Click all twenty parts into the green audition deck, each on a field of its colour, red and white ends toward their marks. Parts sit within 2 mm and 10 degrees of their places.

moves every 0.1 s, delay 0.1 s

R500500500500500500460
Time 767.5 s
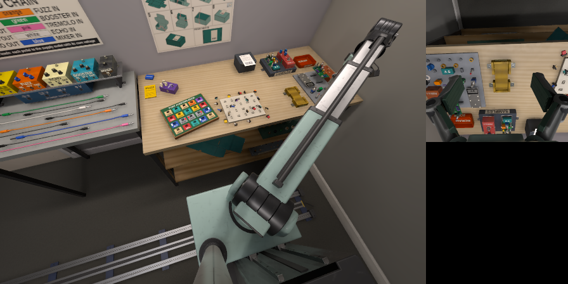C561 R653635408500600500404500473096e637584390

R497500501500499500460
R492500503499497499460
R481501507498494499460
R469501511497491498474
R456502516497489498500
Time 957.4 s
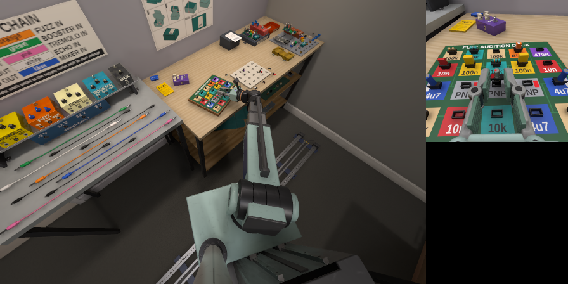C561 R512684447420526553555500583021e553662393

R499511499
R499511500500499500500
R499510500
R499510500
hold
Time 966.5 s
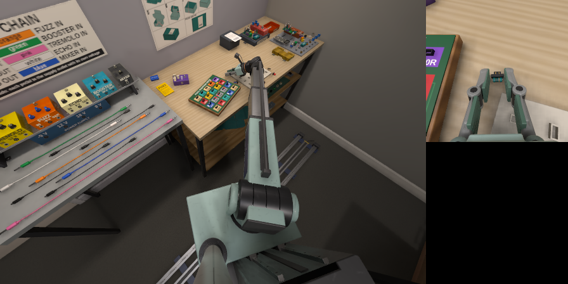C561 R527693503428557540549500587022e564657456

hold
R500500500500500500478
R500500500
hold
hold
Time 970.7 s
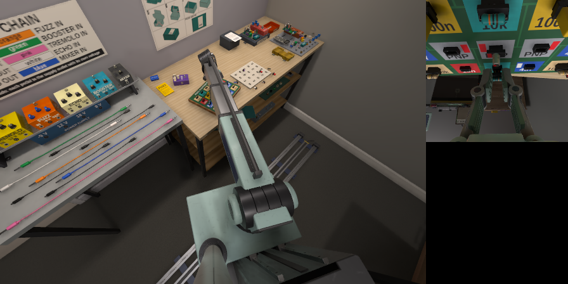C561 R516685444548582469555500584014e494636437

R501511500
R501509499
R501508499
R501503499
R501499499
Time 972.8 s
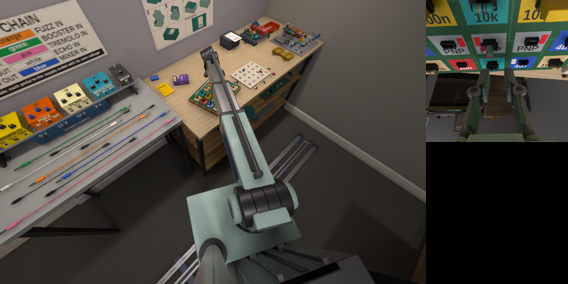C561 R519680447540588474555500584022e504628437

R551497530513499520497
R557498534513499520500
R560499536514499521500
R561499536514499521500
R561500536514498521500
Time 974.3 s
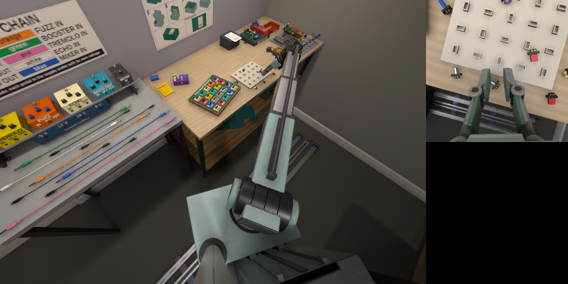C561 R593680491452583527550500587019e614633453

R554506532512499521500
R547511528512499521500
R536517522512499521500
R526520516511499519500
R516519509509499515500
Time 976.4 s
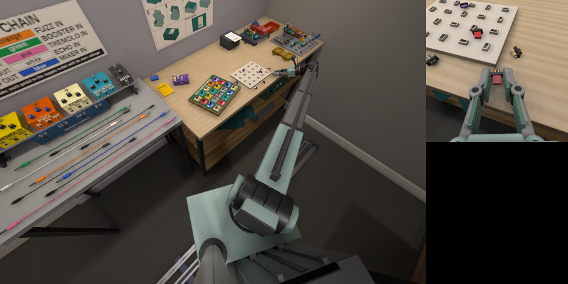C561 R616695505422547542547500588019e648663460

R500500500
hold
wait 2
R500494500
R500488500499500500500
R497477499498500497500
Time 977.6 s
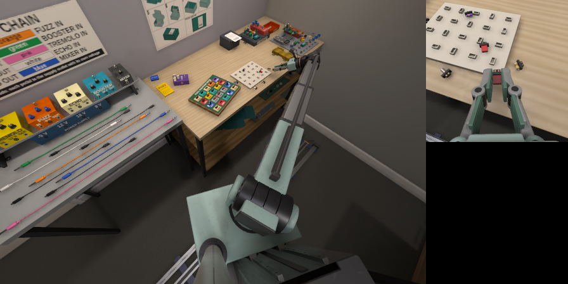C561 R609682503431562537548500588013e634642460

R444494486488502479500
R442496486488501479500
R441497485488501479500
R441498486488501479500
R441498486488501479500
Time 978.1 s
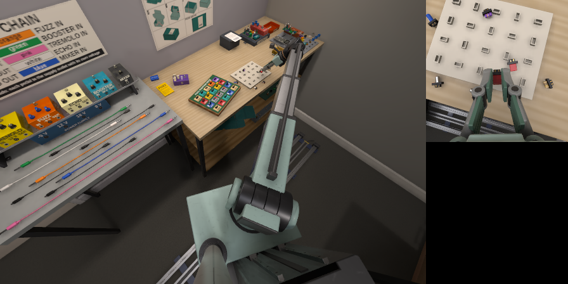C561 R585680497454585526550501587013e599629459

R441498486488501479500
R441499486488501479500
R441498486488501479500
R441499486488501480500
R441499486488502480500
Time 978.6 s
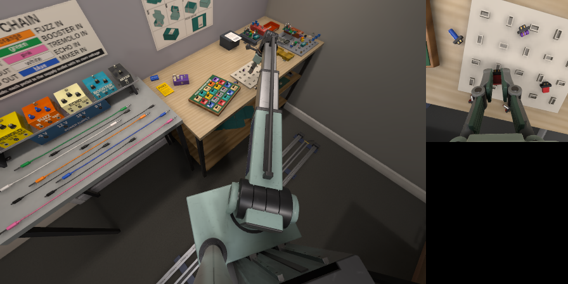C561 R560679492484598510551500586013e562623461

R441500486487502480500
R440500486487502479500
R440500486487501479500
R441501486487501480500
R442501487487501480500
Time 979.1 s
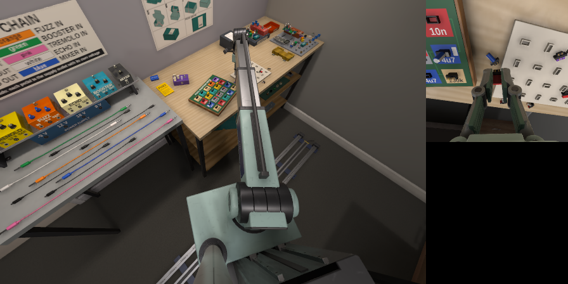C561 R535679486514599492553500585013e524623466

R445502487487501480500
R451505489487502480500
R459508491487502481500
R470509494489501484500
R480508496492501488500
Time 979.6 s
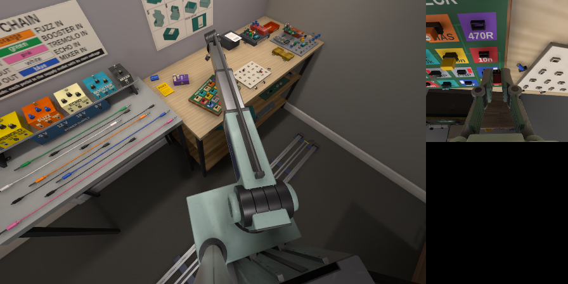C561 R514681481541587473555500584013e493631472

R490505498
R496502499498500497500
hold
hold
hold
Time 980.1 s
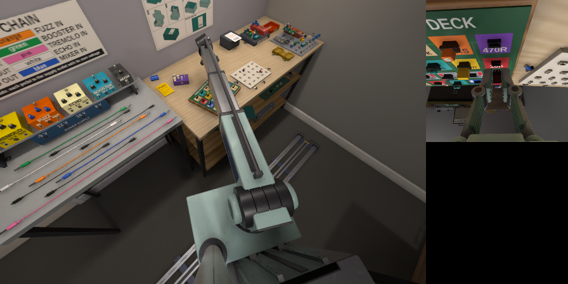C561 R510682480548582468555500583013e488634473

R499504500
R499507500
R499510500
R500510500
R500513499
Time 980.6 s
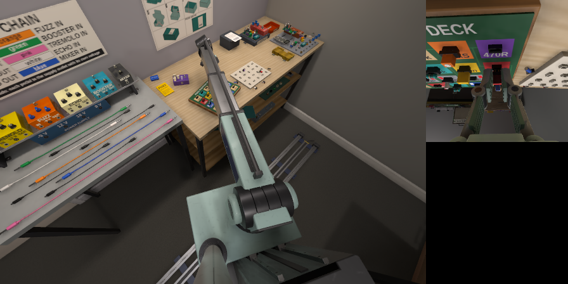C561 R510685480548582468555500583013e488636473

R501516499
R502519499
R502523499
R502523499
hold
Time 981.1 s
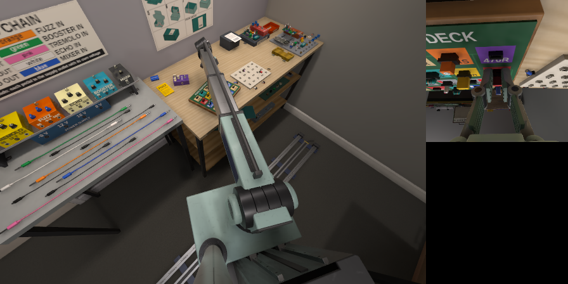C561 R510687481550581468555499584013e487639475

R503522498
R503520498
R502511499
R501502499
R501499500
R501497500
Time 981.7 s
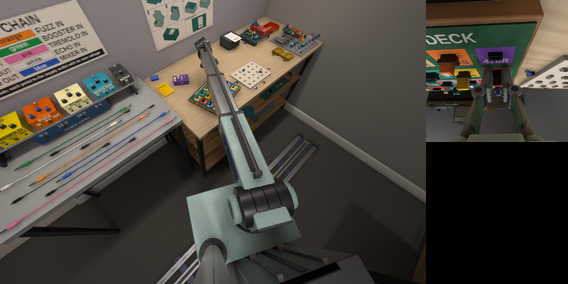C561 R510686480549581468555500583013e488638474

R500496500
hold
hold
R500498500500500500510
R500501500500500500508
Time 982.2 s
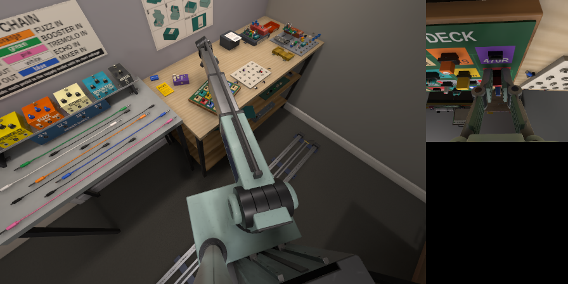C561 R510686480547582469555500583013e488637473

hold
R500502500
R498496501
R497488502
R498479503500497501500
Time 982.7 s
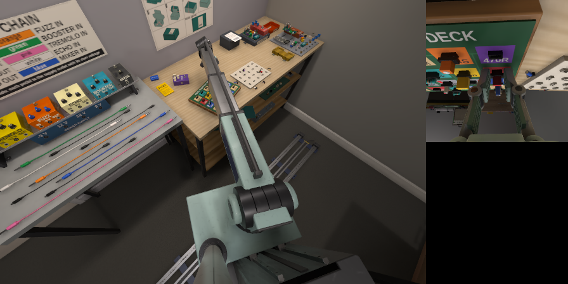C561 R510685480547582469555500583021e488636473

R503475503500493503500
R512476502501488506500
R521481502502484508500
R531489503503482510500
R537496503503481510495
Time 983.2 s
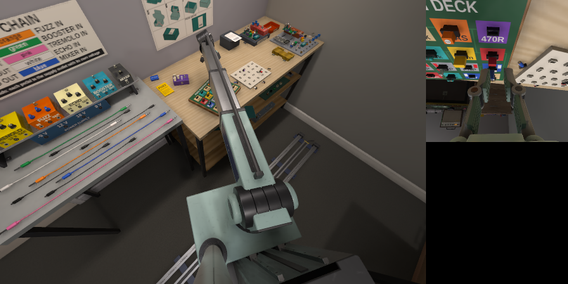C561 R514676481545586476543502590021e494626469

R542501504503481510500
R543505504503480510500
R540511504503480510500
R535517503503480510500
R527523502503481510500
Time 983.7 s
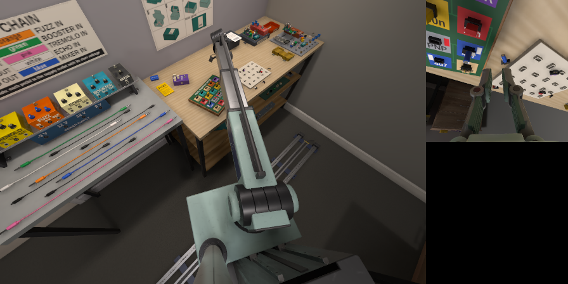C561 R531678483536593492515503599016e515625462

R520525501503483509500
R512521500502487507500
R506516500502491505500
R502509500501495503500
R500504500
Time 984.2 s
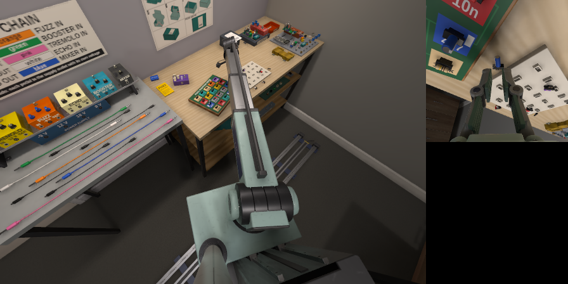C561 R537687483526597501494500600016e524631457

hold
hold
R500510500
R500518501
R500522501
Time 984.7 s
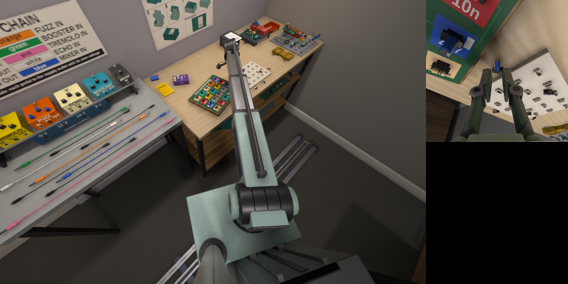C561 R537690483525597502493500600016e524633457

R500519501
R500512500
R500506500
hold
R500500500500500499484
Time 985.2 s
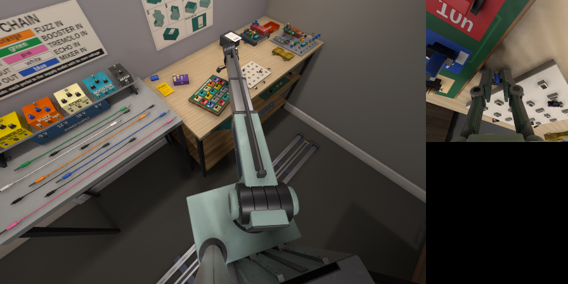C561 R538695483526597502493500600016e524638457

hold
hold
hold
hold
hold
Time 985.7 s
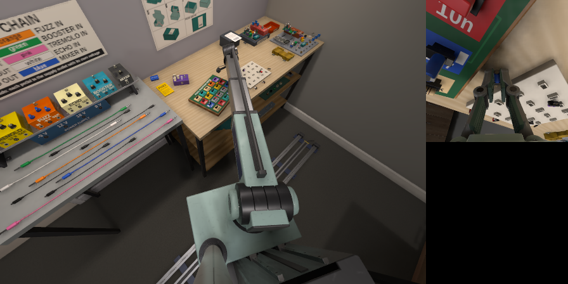C561 R537695483526596502493500600009e524638457

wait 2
R500495500
R500487500500500501500
R500475499501501504500
R500465497502502508500
R499462494503504514500
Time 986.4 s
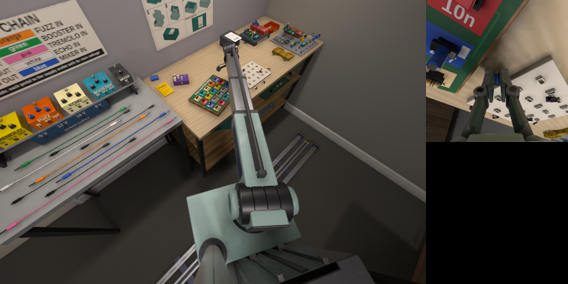C561 R537689483524597502493499600009e526631457

R499464491505506518500
R498472487505507521500
R497479485506507522500
R497488483506507522500
R496494483506507522500
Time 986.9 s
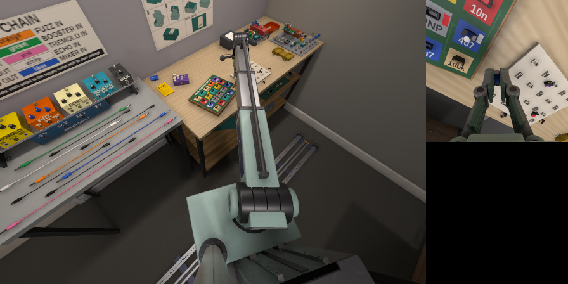C561 R537677479498600508503492600009e539620448

R496498482505507522500
R495500482505507522500
R496501482506507522500
R496501482506508522500
R496501482506508522500
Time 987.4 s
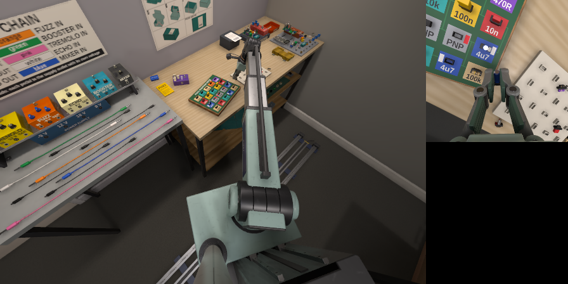C561 R535676471468593518517487598009e552624434

R495501482505507522500
R496501482506507522500
R495502482506507522500
R496502482506507522500
R495502482506507522500
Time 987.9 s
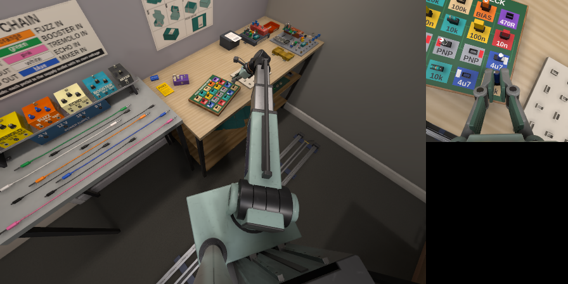C561 R533677463443576530532487594009e562633420

R495502482505507522500
R495502482505507522500
R495503483505507522500
R495504483506508521500
R495507485506508521500
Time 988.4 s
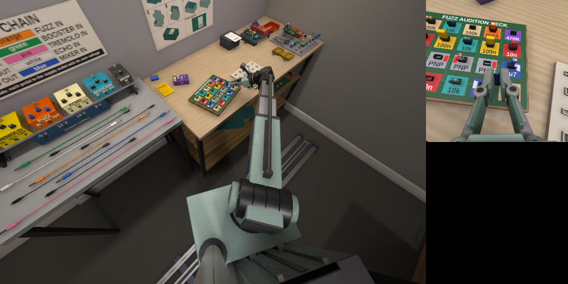C561 R531678456426552542545492589009e567646406

R496510487506507521500
R498510491505506518500
R499508494503504513500
R499504497502502507500
R499502499
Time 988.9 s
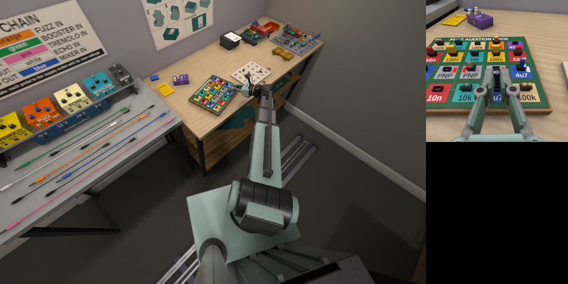C561 R529681451420528552554499584009e569659398

R499501500500500501500
hold
hold
R500500500
R500502500
R500505500
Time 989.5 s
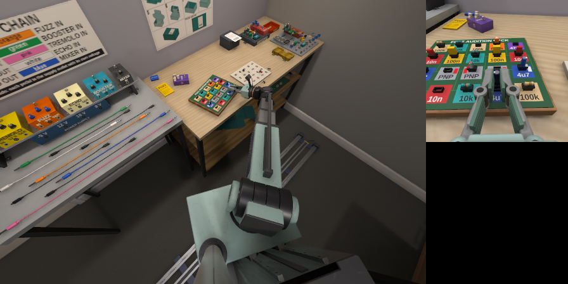C561 R529682451419527553554499584009e569660398

R500508500
R500509500
R500510500
R500510500
R500509500
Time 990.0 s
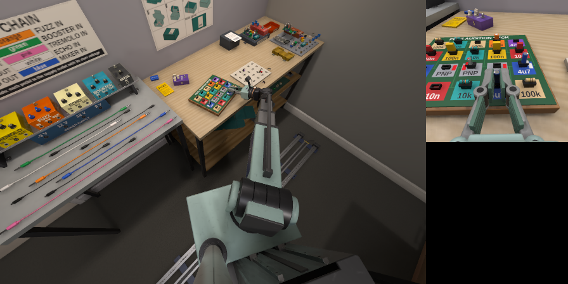C561 R529685451419526553554499584009e569663398

hold
R500505500
R500500500
R500497500
hold
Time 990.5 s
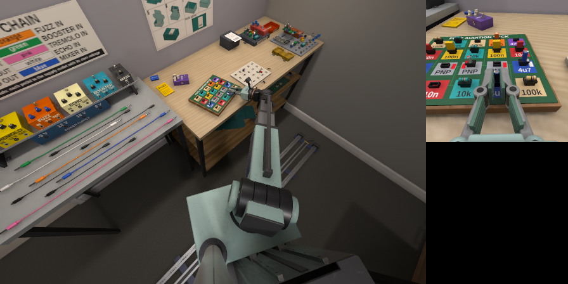C561 R529685451419526553554499584009e569663398

hold
R500497500
hold
hold
hold
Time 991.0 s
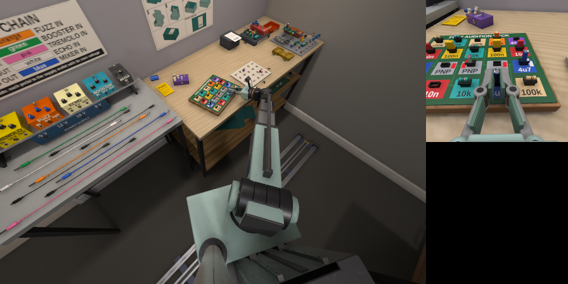C561 R529685451419527552554500584009e569662398

R500499500500500501510
R500500500500501501509
hold
hold
hold
hold
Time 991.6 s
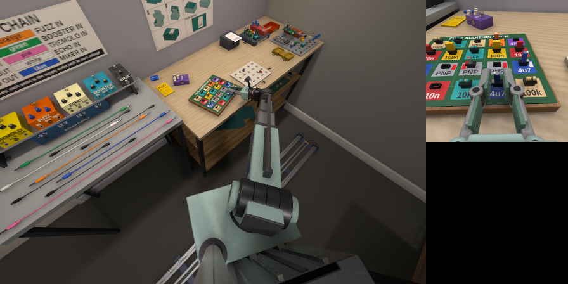C561 R529685451419527553555500584018e568662398

R503497498
R506493497500499500500
R508486499500498499500
R510480504500496499500
R512480515500494498500
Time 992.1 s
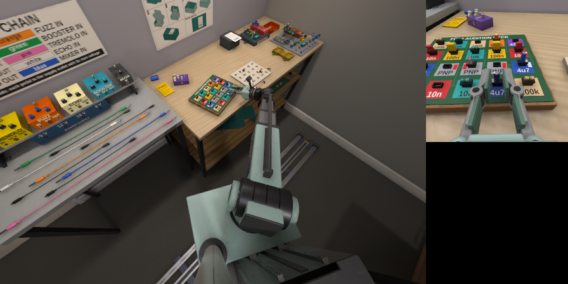C561 R531682451419527552554500584018e571659398

R515484527499493497500
R518491540499492497500
R521495549499491497510
R523498554498491497500
R524499556498491497500
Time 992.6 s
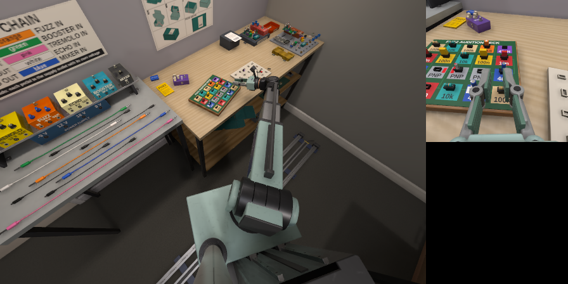C561 R538677465415531542544499590018e580654420

R524499557499491497500
R524500556499491497500
R524500557499491497500
R525501556499491496500
R524505556499491496500
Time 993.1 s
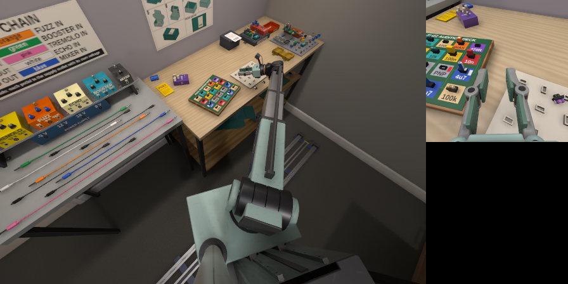C561 R548676489411536530532499595028e592652451

R523510553499491497500
R520515547498491497500
R517519539498492497500
R512517528499493497500
R507513518500495498500
